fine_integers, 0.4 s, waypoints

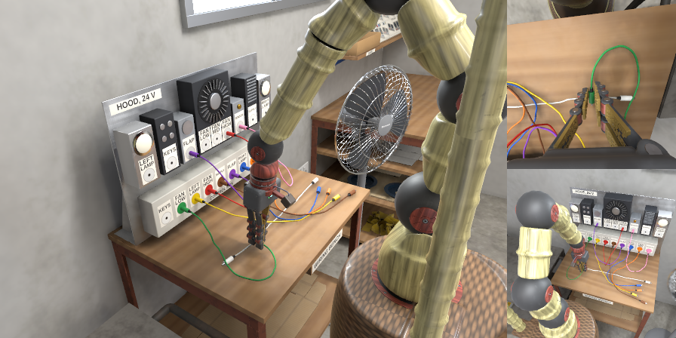R 420 37 42, 11 -1 -99, 6 100 0, 11. Camera -63 692 679, 53 -71 -47, -81 -58 -4
42008,3735,4190,883,30251,-50,1137

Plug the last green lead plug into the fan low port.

46394,-110,17801,508,29902,-15,27
